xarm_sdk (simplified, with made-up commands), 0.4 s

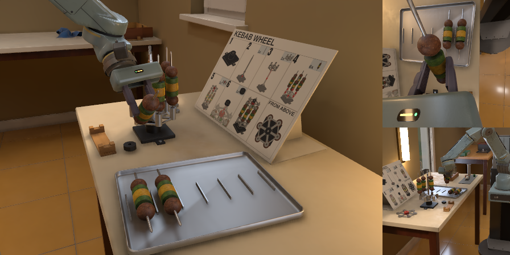R 282 -377 165, -66 -15 -74, -14 99 -7, 32. Base. Camera -280 -243 390, 83 -37 -42, -41 -91 1
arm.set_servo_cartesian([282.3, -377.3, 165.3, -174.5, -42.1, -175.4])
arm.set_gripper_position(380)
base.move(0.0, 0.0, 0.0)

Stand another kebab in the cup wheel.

arm.set_servo_cartesian([370.8, -369.4, 188.2, -172.0, -67.1, -169.7])
arm.set_gripper_position(4)
base.move(-0.1, 0.0, 0.0)
